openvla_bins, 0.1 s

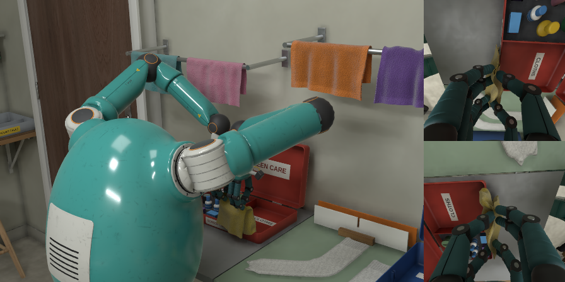R 92 195 1691, 1 95 32, -67 25 -70, 0, tips 0 -6 146, 12 9 146, -12 9 147. L 36 175 1745, 6 96 28, 67 -25 70, 0, tips 0 11 145, 12 -8 146, -12 -5 147. Base. Camera 846, -4 -95 -31

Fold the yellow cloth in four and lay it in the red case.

131 130 132 128 128 128 0 128 128 128 128 128 128 128 128 128 131 130 132 128 128 128 0 128 128 128 128 128 128 128 128 128 128 128 128
